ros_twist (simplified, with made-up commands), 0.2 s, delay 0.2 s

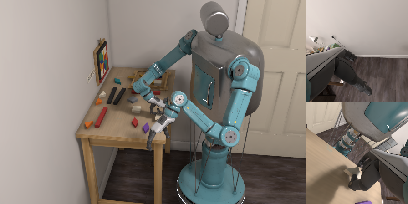R 350 -102 34, 0 -1 -100, -81 58 -1, 17, tips 17 24 107, 17 68 108, 6 43 69. L 507 242 148, 0 0 -100, -95 -31 0, 96, tips 15 12 123, 21 -106 124, 4 -106 125. Base. Camera 966 1262 1052, -33 -78 -53, -92 39 0

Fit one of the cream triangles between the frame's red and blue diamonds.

right_twist: {linear: {x: 0.003, y: -0.166, z: 0.027}, angular: {x: -0.01, y: 0.03, z: -1.68}}
right_gripper: {position: 0.002}
right_thumb: {thumb_x: 0.000, thumb_y: 0.000, thumb_z: 0.000}
right_index: {index_x: 0.000, index_y: 0.000, index_z: 0.000}
right_middle: {middle_x: 0.000, middle_y: 0.000, middle_z: -0.005}
left_twist: {linear: {x: 0.000, y: 0.000, z: 0.000}, angular: {x: 0.00, y: 0.00, z: 0.00}}
left_gripper: {position: 0.096}
left_thumb: {thumb_x: 0.000, thumb_y: 0.000, thumb_z: 0.000}
left_index: {index_x: 0.000, index_y: 0.000, index_z: 0.000}
left_middle: {middle_x: 0.000, middle_y: 0.000, middle_z: 0.000}
cmd_vel: {linear: {x: 0.000, y: 0.000}, angular: {z: 0.00}}
